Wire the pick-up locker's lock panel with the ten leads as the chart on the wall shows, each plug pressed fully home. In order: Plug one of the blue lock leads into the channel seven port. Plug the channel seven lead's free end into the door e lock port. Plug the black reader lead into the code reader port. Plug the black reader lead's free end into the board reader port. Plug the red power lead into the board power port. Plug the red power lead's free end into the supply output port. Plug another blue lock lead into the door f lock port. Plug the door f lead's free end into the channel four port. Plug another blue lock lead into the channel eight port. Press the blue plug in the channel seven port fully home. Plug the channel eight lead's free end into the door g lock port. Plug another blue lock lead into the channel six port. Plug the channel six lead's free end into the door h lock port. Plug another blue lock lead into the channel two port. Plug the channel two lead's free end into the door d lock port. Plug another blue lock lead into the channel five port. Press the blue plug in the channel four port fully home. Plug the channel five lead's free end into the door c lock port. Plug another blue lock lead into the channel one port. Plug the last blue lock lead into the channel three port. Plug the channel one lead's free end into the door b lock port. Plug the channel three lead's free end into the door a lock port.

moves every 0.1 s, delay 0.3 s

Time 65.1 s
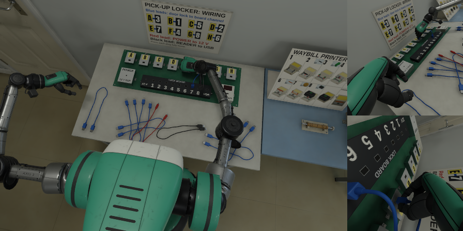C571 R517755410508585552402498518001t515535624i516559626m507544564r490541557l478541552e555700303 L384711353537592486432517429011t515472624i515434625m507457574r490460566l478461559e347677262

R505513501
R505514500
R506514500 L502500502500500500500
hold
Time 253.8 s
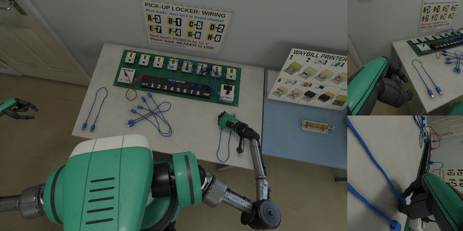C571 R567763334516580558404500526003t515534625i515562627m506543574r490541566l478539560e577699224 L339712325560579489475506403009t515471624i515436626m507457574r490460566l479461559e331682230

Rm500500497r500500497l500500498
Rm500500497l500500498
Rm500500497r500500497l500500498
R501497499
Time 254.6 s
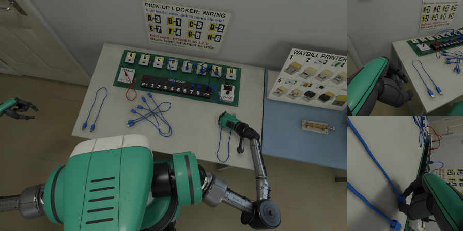C571 R567762334516580558404500527001t515536624i517560626m507544567r490541559l479540554e577698223 L339712325560579489475506403009t515471624i515436626m507457574r490460566l479461559e331682230

R493462507495482483500t502515495i503482493m500501498
R492464507494479480500t502519493i503480492r499501499l500501499
R491466507494478479500t502517494i503483494r499501499
R490470508494478478500t502520493i503481493
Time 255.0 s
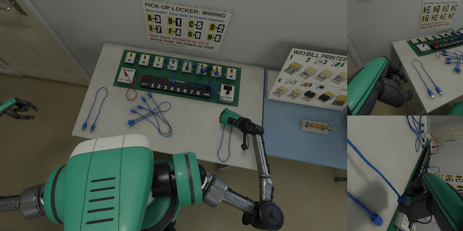C571 R566748335519579558402513513003t515534625i516560626m507544563r490542557l478541551e580693227 L339712325560580489475506403009t515471624i515436626m507457574r490460566l479461559e331682230

R489473510493477478500t503522492i504479492
R486476512493477478500t503524491i505476490
R484479514493477478500t503526489i505473488
R483484515493476477500
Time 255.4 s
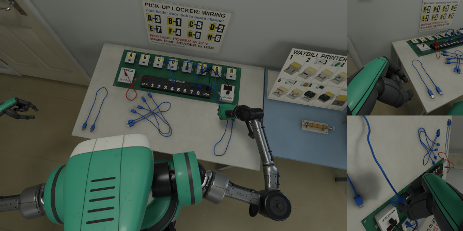C571 R563735338524578558411542481003t515534624i515560626m507545563r490543556l478542551e584687239 L339712325560580489475506403009t515471624i515436626m507457574r490460566l479461559e331682230

R482487516493476477500t503524491i505476490
R480491516494476477500t503525489i505473488
R480494517494477477500t503523491i505476490
R480497517494477477500t502515495i503484494
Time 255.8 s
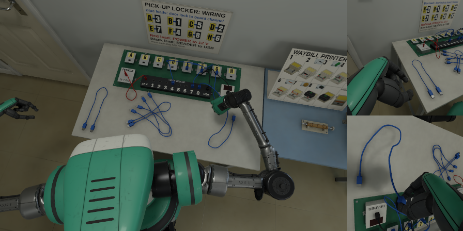C571 R557727343528575560436561453002t515535624i516560626m507545563r490543556l478542551e586685253 L339712325560580489475506403009t515471624i515436626m507457574r490460566l479461559e331682230

R480499517493476477500t501512496i502487495
R479500517493476477500e488499545
R479501517493477478500t502514496i503485495
R480501518494477478500t501512496i502486495
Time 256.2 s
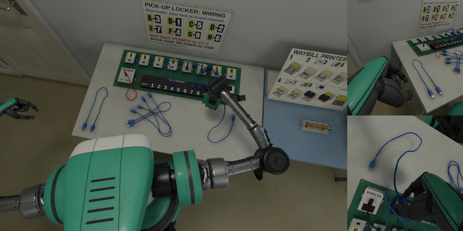C571 R548724351531570564484570431002t515535624i515560626m507545563r490543556l478542551e584685278 L339712325560580489475506403009t515471624i515436626m507457574r490460566l479461559e331682230

R480505517494476477500i502486496
R480505518494476477500
R479506518494477477500t501514496i502485495e480496531
R479508518494477478500t501516495i503482494e478489529
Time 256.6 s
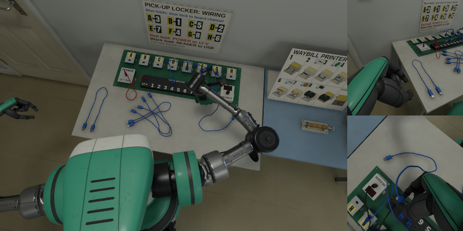C571 R540725359530567568530561427003t516535624i515560626m507545563r490543556l478542551e577685294 L339712325560580489475506403009t515471624i515436626m507457574r490460566l479461559e331681230

R479509518494477478500t502519493i504479492e477487527
R479512518494477478500t502521492i504477491e476484525
R478514519494477479500t502524490i504475489e472481525
R478517520495478480500t503526489i505473488e469478524
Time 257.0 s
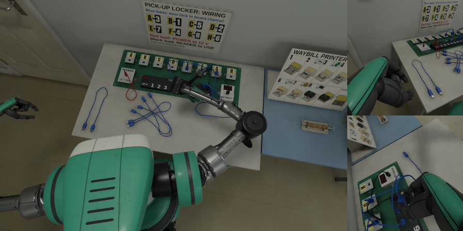C571 R531728366527564572570539440003t515535624i515560626m507545563r490543556l478542551e567682307 L339712325560580489475506403009t515471624i515436626m507457574r490460566l479461559e331681230

R478521520495480481500e467488524
R480524518496484485500
R483530515497490491500t503525490i505473488
R488530511499495496500
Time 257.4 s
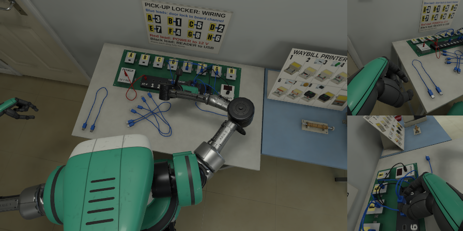C571 R522735375522562575593510465002t515535624i516560626m507545563r490543556l478542551e555674317 L339712325560580489475506403009t515471624i515436626m507457574r490460566l479461559e331681230

R493527505
R497519501
R499509500t503522491i503476490
Rt503515495i502483494
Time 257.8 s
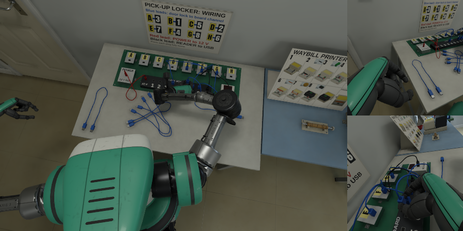C571 R516746380520562576597497477002t515535624i516560626m507545563r490543556l478542551e546679322 L339712325560580489475506403009t515471624i515436626m507457574r490460566l479461559e331681230

Rt502512496i499486495
Rt504511497i497486495
Rt504512496
Rt503513496i502487496
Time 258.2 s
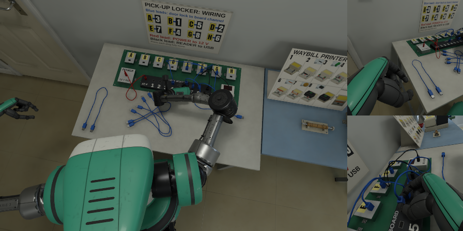C571 R515750380520562576597497477002t514535624i519560627m507545563r490543556l478542551e546680323 L339712325560580489475506403009t515471624i515436626m507457574r490460566l479461559e331681230

hold
hold
hold
R500501500499498498500
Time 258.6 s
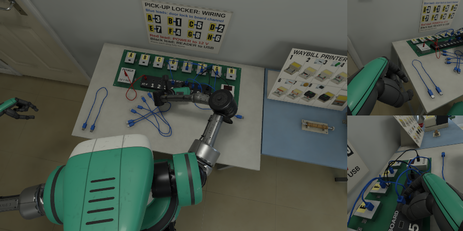C571 R515750380519562576597497477003t517534624i516560626m507545563r490543556l478542551e546680323 L339712325560580489475506403009t515471624i515436626m507457574r490460566l479461559e331681230

R500503500499495497500
R500504500499494496500
R500503500499494496500t500513496
hold
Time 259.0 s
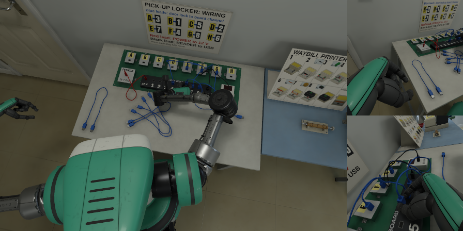C571 R515750380519562576598496479003t517534624i515560626m507545563r490543556l478542551e546680323 L339712325560580489475506403009t515471624i515436626m507457574r490460566l479461559e331681230

R500500500
hold
hold
R501501499500501500500
